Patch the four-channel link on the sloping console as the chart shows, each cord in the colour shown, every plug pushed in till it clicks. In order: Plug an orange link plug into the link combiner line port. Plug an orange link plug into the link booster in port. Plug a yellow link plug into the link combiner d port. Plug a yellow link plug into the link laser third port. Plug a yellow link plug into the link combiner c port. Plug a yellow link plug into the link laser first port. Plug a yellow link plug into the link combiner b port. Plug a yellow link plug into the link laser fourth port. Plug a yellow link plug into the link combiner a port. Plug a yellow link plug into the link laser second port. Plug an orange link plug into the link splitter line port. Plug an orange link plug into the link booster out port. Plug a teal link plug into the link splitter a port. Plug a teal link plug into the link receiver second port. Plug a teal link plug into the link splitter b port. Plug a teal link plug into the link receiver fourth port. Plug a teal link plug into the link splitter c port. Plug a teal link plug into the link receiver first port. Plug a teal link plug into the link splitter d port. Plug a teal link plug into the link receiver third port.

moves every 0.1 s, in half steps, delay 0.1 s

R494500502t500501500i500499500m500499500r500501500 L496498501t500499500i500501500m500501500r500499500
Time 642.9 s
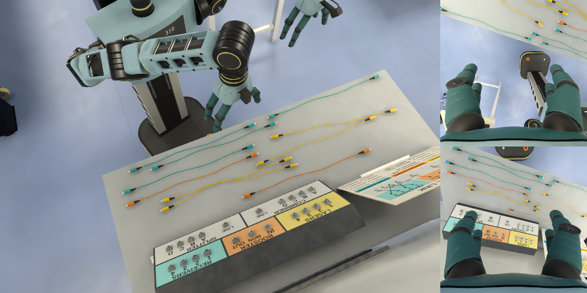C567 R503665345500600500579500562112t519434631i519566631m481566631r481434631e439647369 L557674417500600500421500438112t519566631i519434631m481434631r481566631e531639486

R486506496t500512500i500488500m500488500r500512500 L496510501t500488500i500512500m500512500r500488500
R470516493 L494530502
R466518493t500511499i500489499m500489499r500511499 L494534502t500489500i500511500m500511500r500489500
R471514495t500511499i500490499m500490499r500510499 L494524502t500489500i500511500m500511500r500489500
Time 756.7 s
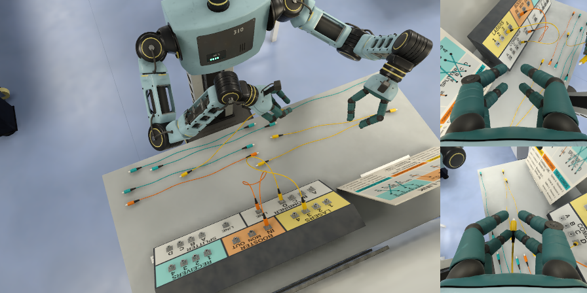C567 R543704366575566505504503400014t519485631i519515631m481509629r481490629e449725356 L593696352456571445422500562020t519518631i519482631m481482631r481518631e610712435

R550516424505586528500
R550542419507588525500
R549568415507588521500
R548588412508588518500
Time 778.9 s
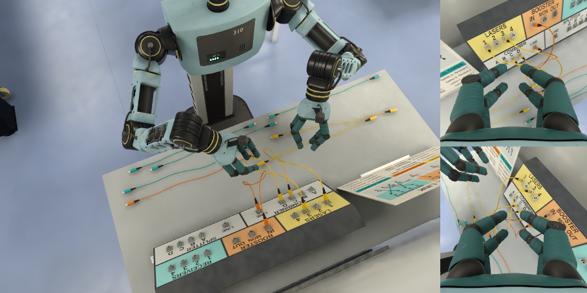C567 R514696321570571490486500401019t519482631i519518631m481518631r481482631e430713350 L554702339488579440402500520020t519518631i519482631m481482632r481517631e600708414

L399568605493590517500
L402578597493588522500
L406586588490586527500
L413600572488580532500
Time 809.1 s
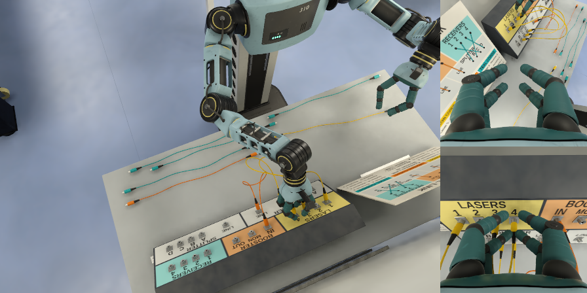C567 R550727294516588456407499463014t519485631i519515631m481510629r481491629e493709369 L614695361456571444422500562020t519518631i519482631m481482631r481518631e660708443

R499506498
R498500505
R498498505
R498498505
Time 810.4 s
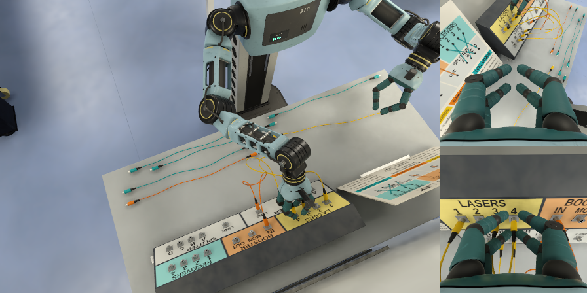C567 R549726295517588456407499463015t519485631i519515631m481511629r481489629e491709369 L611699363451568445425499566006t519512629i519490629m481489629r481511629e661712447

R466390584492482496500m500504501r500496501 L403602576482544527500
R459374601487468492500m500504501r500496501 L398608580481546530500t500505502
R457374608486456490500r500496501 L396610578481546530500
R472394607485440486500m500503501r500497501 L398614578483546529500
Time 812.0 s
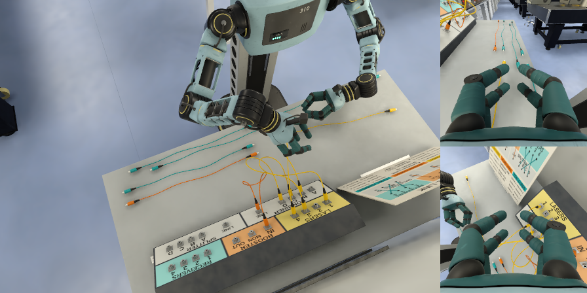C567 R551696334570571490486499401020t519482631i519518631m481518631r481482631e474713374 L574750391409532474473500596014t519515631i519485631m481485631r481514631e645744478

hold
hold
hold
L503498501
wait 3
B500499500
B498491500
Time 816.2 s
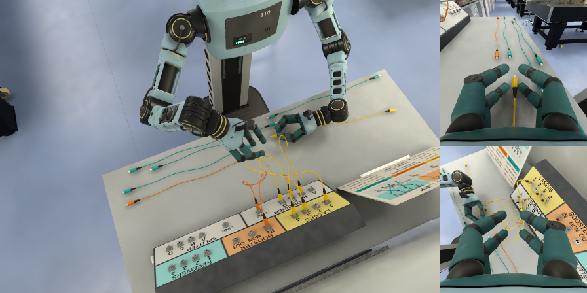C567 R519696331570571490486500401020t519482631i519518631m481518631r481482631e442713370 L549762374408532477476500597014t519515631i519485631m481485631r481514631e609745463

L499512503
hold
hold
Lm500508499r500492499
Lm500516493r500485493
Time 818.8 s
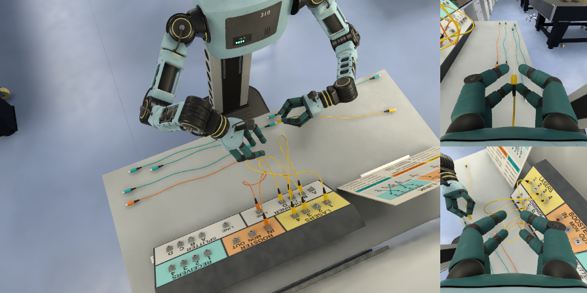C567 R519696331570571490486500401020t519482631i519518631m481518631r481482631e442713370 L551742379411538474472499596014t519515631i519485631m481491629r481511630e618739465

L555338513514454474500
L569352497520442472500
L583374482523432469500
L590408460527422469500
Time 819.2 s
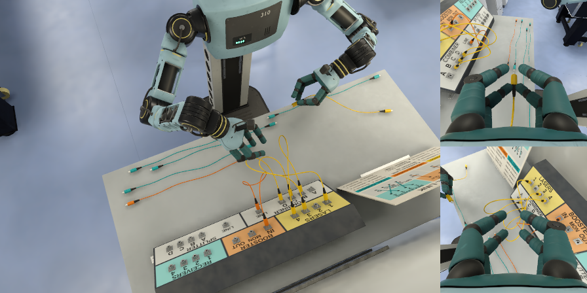C567 R519696331570571490486500401020t519482631i519518631m481518631r481482631e442713370 L560713381428555458449498586014t519515631i519485631m481491629r481511629e629725461

L592444441531412472500
L585490422532406476500
L575536404530404483500
L563576394528404488500
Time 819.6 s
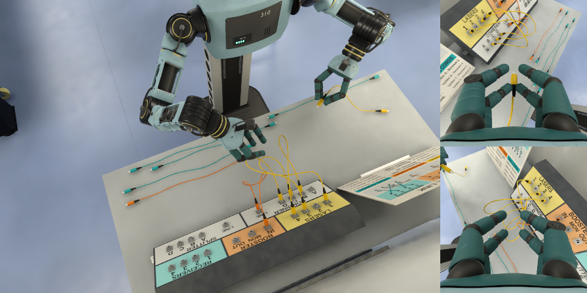C567 R519696331570571490486499401020t519482631i519518631m481518631r481482631e442713370 L573702374456571444420497559014t519515631i519485631m481491629r481511629e633710451

L549602390525408491500
L535618388521414495500
L525626388520420495500
L503624387518426496500
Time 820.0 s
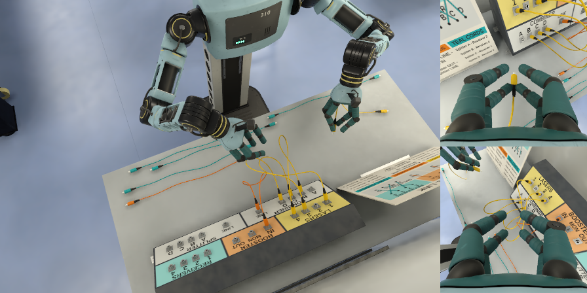C567 R519696331570571490486499401020t519482631i519518631m481518631r481482631e442713370 L585716354494583445400496505014t519515631i519485631m481491629r481511629e627710438

L475616386515436495500
L436594393511452496500
L399560410505470496500
L386532434501486497500e390482428
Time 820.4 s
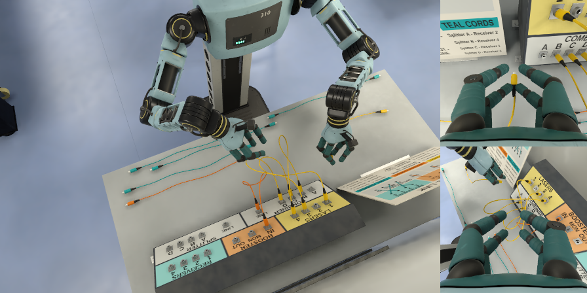C567 R519696331570571490486499401020t519482631i519518631m481518631r481482631e442713370 L584735336514588455405499468014t519515631i519485631m481491629r481511629e612712423

L398514455
L427506472
hold
hold
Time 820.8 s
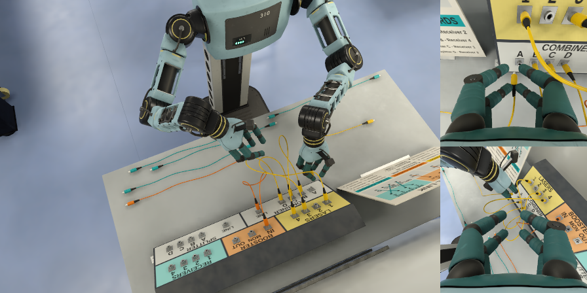C567 R519696331570571490486500401020t519482631i519518631m481518631r481482631e442713370 L568738326518589457408500461014t519515631i519485631m481491629r481511629e596709413

L494502502
hold
hold
L499500503
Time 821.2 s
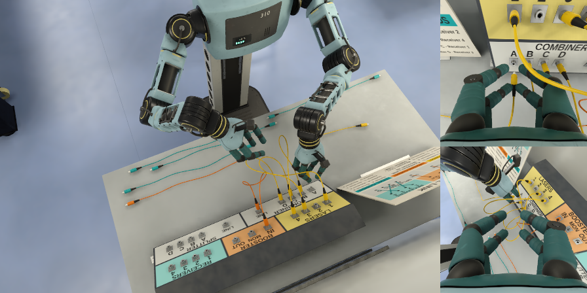C567 R519696331570571490486500401020t519482631i519518631m481518631r481482631e442714370 L566739325518588457408500462014t519515631i519485631m481491629r481511629e595709413

hold
L502502499503500501500
L504508494507500502500
L507512489511502501500
L510516486513502502500
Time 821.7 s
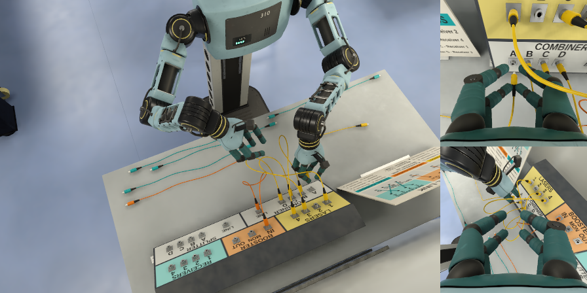C567 R519696331570571490486500401020t519482631i519518631m481518631r481482631e442714370 L566739325517589458407500462014t519515631i519485631m481491629r481511629e594708412

L509514489511502502500
L507508495507500502500
hold
hold
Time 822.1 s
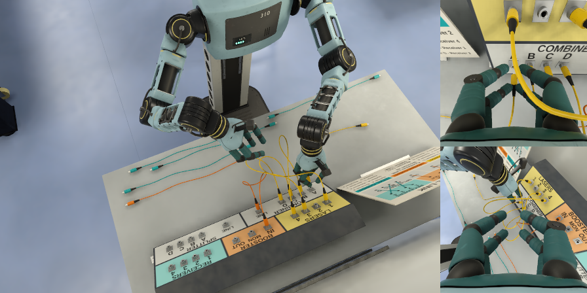C567 R519696331570571490486500401020t519482631i519518631m481518631r481482631e442714370 L567742322516592464407502463014t519515631i519485631m481491629r481511629e590706411

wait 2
L504502501
L508506497
L510510492
L509512490
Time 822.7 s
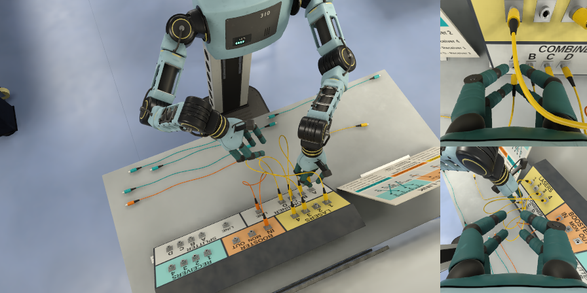C567 R519696331570571490486500401020t519482631i519518631m481518631r481482631e442714370 L568742322516592464407502463014t519515631i519485631m481491629r481511629e590706411

L507512489
L507512491
L505510490
L509512489
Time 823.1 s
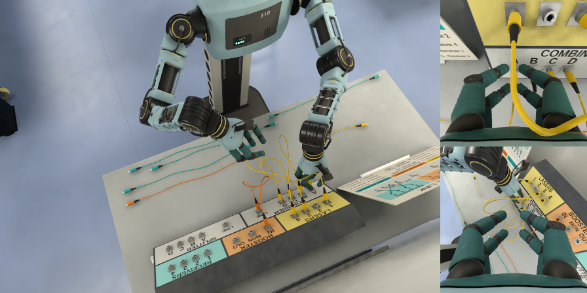C567 R519696331570571490486500401020t519482631i519518631m481518631r481482631e442714370 L569744320516592465407502463014t519515631i519485631m481491629r481511629e589706410

L508516487
L510518486
L510518486
L511518488
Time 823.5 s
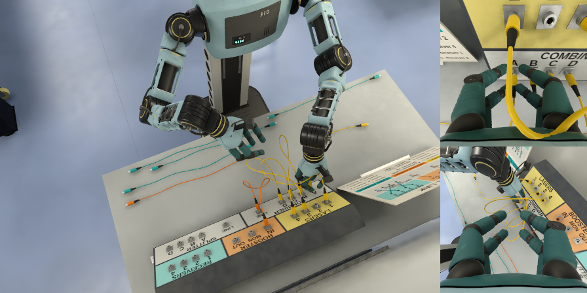C567 R519695331570570490486499401020t519482631i519518631m481518631r481482631e442713370 L569745319516592465407502463014t519515631i519485631m481491628r481511628e586705409

L509512490497498499500
hold
L506506498
L502498506
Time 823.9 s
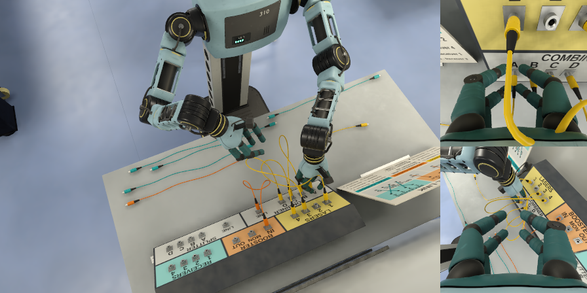C567 R519695332570570490486499401020t519482631i519518631m481518631r481482631e443713370 L569746318516592465407502463014t519515631i519485631m481491628r481511628e585704409

L503498508
hold
L502498506
hold
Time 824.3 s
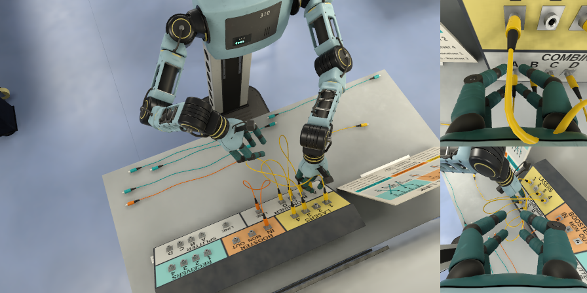C567 R519696330570571490486500401020t519482631i519518631m481518631r481482631e443714370 L569746319517592464407502462014t519515631i519485631m481491628r481511629e587706410

L501500504500500500500
hold
hold
Rt500503499i500496499m500496499r500503499 Lt500503500i500497500m500489503r500508503
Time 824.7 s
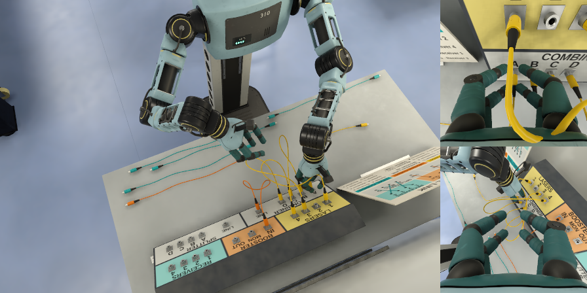C567 R519696331570571490486500401020t519482631i519518631m481518631r481482631e442714370 L569746319517592464407502462014t519515631i519485631m481491628r481511629e587706410

Rt500509496i500487495m500487495r500513495 L501498504m500487503r500509503
Rt500504499i500494499m500495499r500505499 Lm500486503r500510503
Rt500509497i500487495m500487495r500513495 Lm500495501r500504501
Rt500499501i500500501m500500501r500500501 Lm500501500r500500499
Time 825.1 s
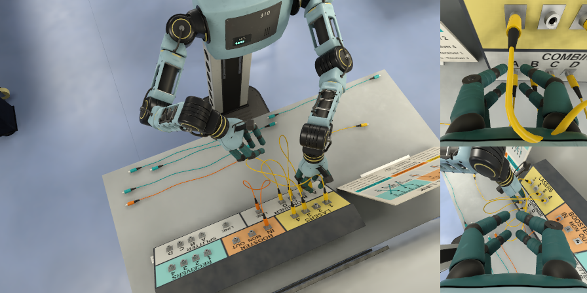C567 R519696331570571490486500401008t519487629i519511629m481511629r481489629e442714370 L569746319517592464407502462019t519518631i519483631m481483631r481517631e587706410

Rt500496502i500506503m500506503r500494503 Lr500498500
L499486509
Ri500506502m500506502 L495466521r500499500
R510502509 L509444539m500501500
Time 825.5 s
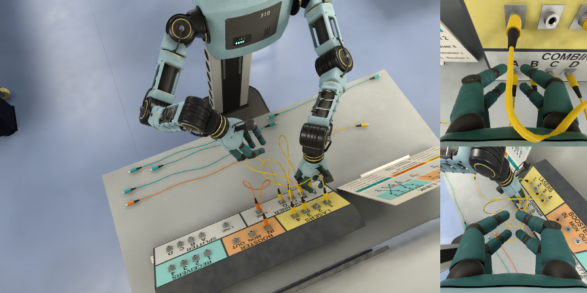C567 R519696331570571490486500401010t519486631i519512631m481512630r481487630e442714370 L569745319517592464407502462020t519518631i519482631m481481631r481518631e588706410

R523506524499498496500 L539430563e571498522
R550516546500496494500 L574428580
R579524570501494489500 L604438591500502500500
R604534591500492487500 L604438599497510499500
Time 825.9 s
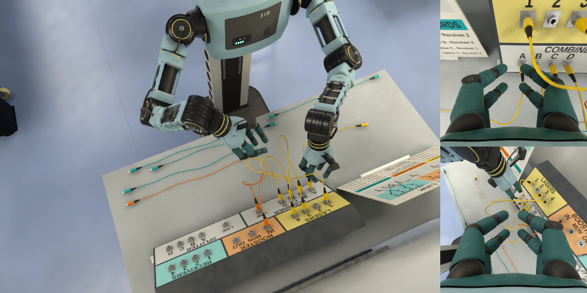C567 R522697333571569490487500401014t519485631i519515631m481515631r481485631e443715371 L573735327517592463407502462020t519518631i519482631m481482631r481518631e597706413

R616538604499492484500 L580426610490520497500
R623542612500490481500 L547410613486536496500e597504579
R625542616500490481500 L519400610480550496500e589494579
R625542617500488481500 L510400596476562498500
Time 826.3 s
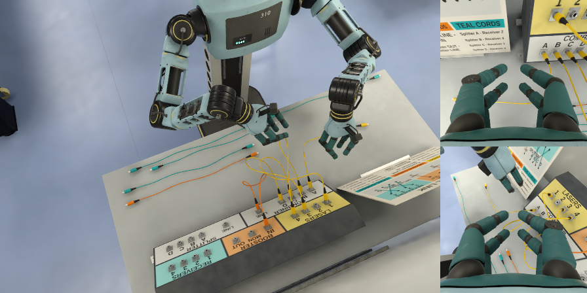C567 R540703348577564493491500400014t519485631i519515631m481515631r481485631e449723373 L587724343513589457404501471020t519518631i519482631m481482631r481518631e615709425

R627544617500490481500 L517410579475572502500
R627546615500490481500 L529422560476576504500
R627548615502490480500 L541430545477580506500
R623552616499488479500 L547436537477580508500
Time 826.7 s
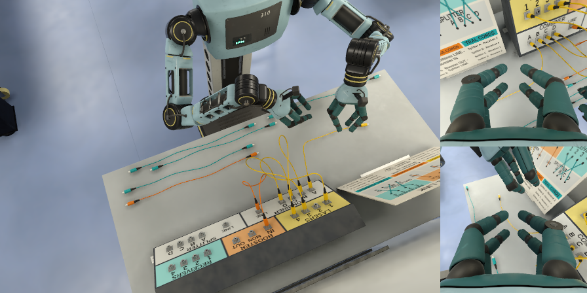C567 R561710367583556497496501400014t519485631i519515631m481515631r481485631e460731377 L589709356495582443400499508020t519518631i519482631m481482631r481518631e627708438

R621556617499488479500 L549440532478578510500
R616562616499488479500 L543448525480568509500
R614568615499490479500 L534458520483554506500
R609576614499490479500 L521470512487536505500
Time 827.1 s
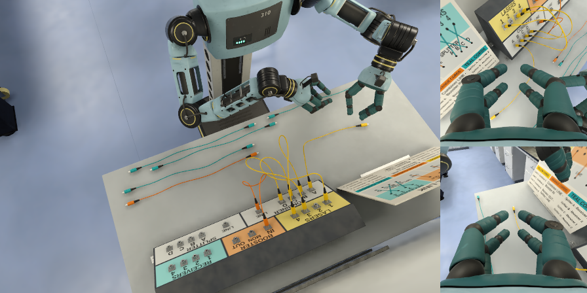C567 R581719385588547503503501400014t519485631i519515631m481515631r481485631e471738385 L596699361466575442413498549020t519518631i519482631m481482631r481518631e633708448

R604584612500490481500 L509484507492520503500
R593596603500490481500
R578610590499492484500
R555610566500494487500e509522550 L498498501
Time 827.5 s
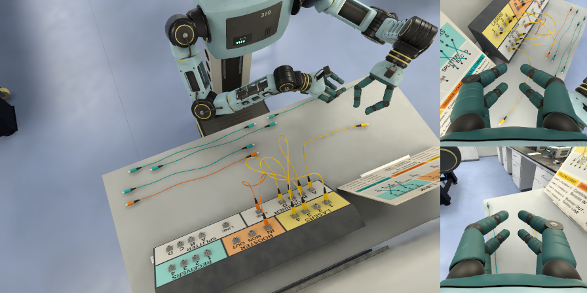C567 R597730401592539507508501400014t519485631i519515631m481515631r481485631e480745396 L599696363456571444421500562020t519518631i519482631m481482631r481518631e633708449

R528598539
R510572518
R500544506
hold
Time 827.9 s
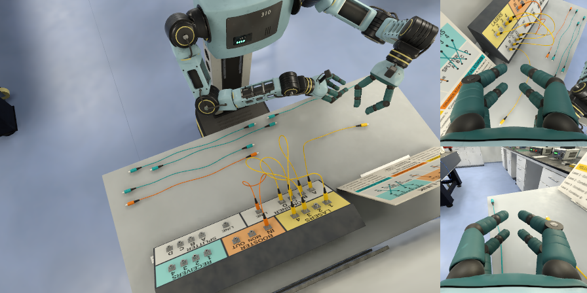C567 R606747411594533510511500401014t519485631i519515631m481515631r481485631e480749403 L599696363456570445422500562020t519518631i519482631m481482631r481518631e633708449

hold
hold
hold
hold
hold
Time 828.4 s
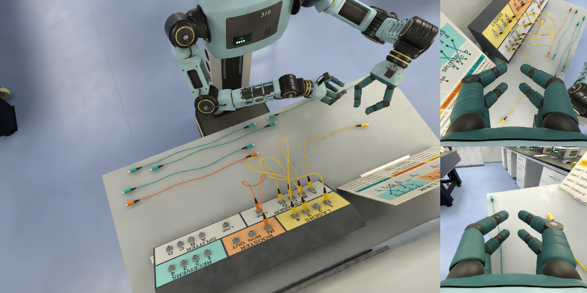C567 R606750411594533510511500401014t519485631i519515631m481515631r481485631e480749404 L599696363456570445422500562020t519518631i519482631m481482631r481518631e633708449

R497498499 L496498501
L494498502
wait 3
B501501500
B506508500
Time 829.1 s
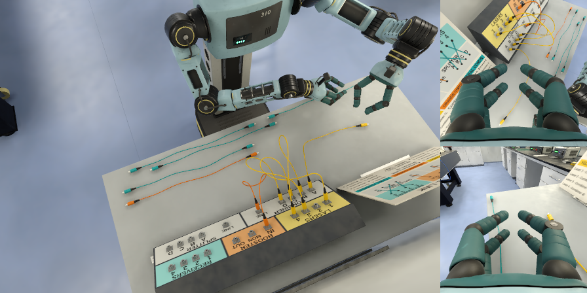C567 R606750411594533510511500401014t519485631i519515631m481515631r481485631e480749404 L599696363456570445422500562020t519518631i519482631m481482631r481518631e633708449

B513518500
B519526500
R506504500 B519526500
B513518500
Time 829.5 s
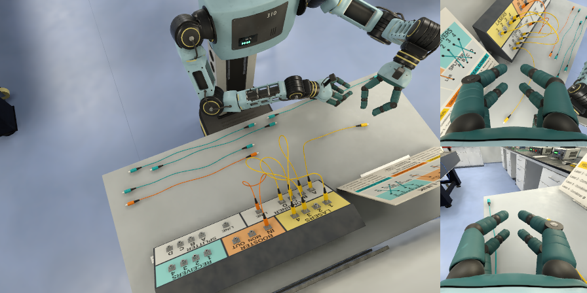C567 R612749410594532510511500401014t519485631i519515631m481515631r481485631e488749401 L604695361456571445422500562020t519518631i519482631m481482631r481518631e641708447

hold
hold
hold
hold
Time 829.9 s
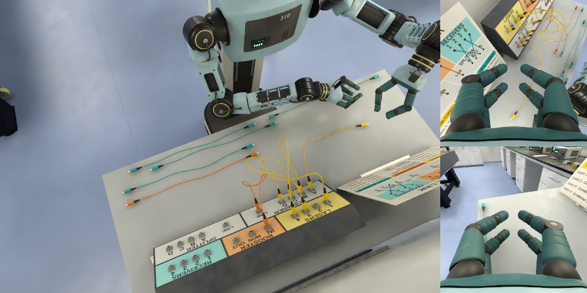C567 R620750408594532510511500401014t519485631i519515631m481515631r481485631e493749400 L612695359456570444422500562020t519518631i519482631m481482631r481518631e647708445

hold
hold
L496498501
hold
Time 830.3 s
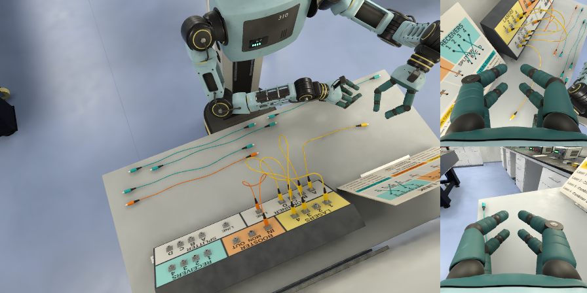C567 R620750407594533510511500401014t519485631i519515631m481515631r481485631e493749400 L613696359455570445422500562020t519518631i519482631m481482631r481518631e646708446

hold
hold
hold
R498498501
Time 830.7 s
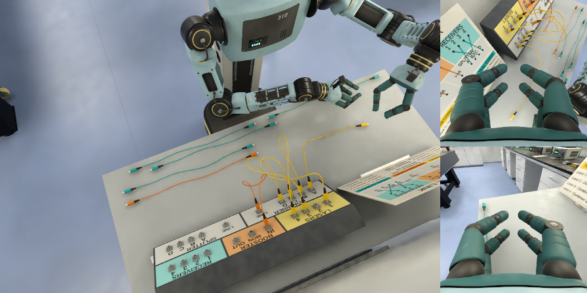C567 R620750408594533510511500401014t519485631i519515631m481515631r481485631e493749400 L612696359456570445422500562020t519518631i519482631m481482631r481518631e646708446

hold
R497498499
R504490482
R513480457
R526464417
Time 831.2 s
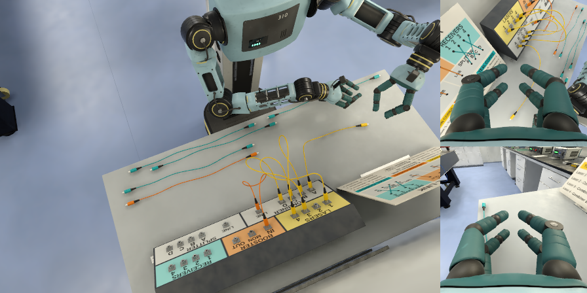C567 R620750407594533510511500401014t519485631i519515631m481515631r481485631e493749400 L612696359456570445422500562020t519518631i519482631m481482631r481518631e646708446

R537460386
R540492383500498500500
R534534397
R520564430499500498500
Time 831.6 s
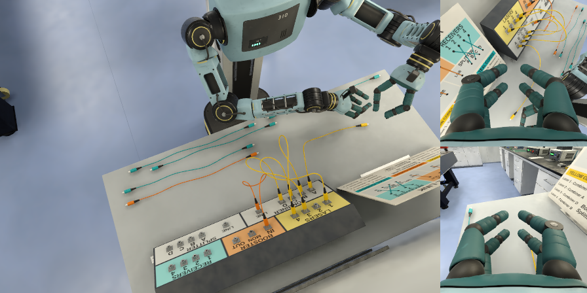C567 R625746392594533511512500401014t519485631i519515631m481515631r481485631e498741390 L612696359456570445422500562020t519518631i519482631m481482631r481518631e646708446

R508568461
R499552485
hold
hold
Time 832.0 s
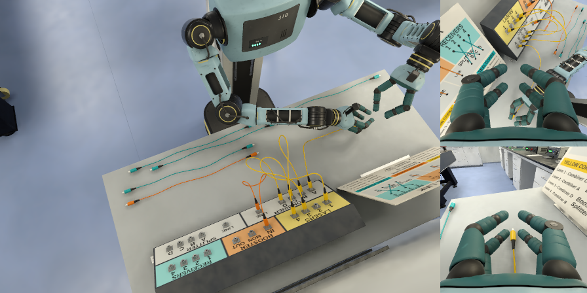C567 R628754383594532512512500401014t519485631i519515631m481515631r481485631e500738387 L612696359456570445422500562020t519518631i519482631m481482631r481518631e646708446

hold
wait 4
R497498503
hold
hold
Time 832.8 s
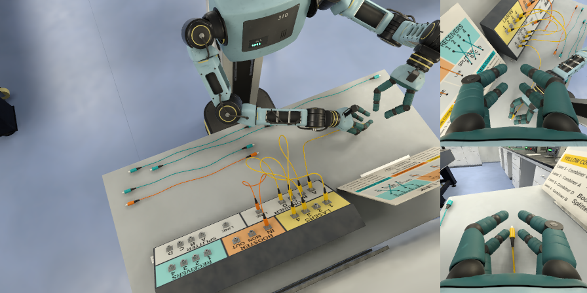C567 R628757383594532511512500401014t519485631i519515631m481515631r481485631e500739388 L612696359456570445422500562020t519518631i519482631m481482631r481518631e646708446

hold
R499512504500496500500
R501524504501492502500e509488490
R501530504e510488492
R501528502500496500500
